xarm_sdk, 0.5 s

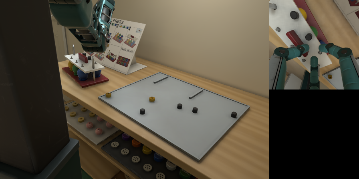R 591 233 156, 2 10 -100, -10 -99 -10, 26, tips 0 -22 152, 18 11 152, -19 11 152. Base. Camera -317 -308 468, 84 28 -47, 33 -94 3
arm.set_servo_cartesian([590.7, 233.1, 155.7, -174.4, -0.3, -5.6])
arm.set_gripper_position(150)
arm.move_thumb(0.0, -21.5, 152.1)
arm.move_index(18.2, 10.5, 152.2)
arm.move_middle(-18.7, 10.8, 152.1)
base.move(0.0, 0.0, 0.0)

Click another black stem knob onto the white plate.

arm.set_servo_cartesian([532.7, 124.4, 154.7, -176.0, 0.1, -26.5])
arm.set_gripper_position(164)
arm.move_thumb(0.0, -21.9, 152.2)
arm.move_index(18.8, 10.7, 152.3)
arm.move_middle(-18.9, 11.4, 152.3)
base.move(-0.1, 0.0, 0.0)
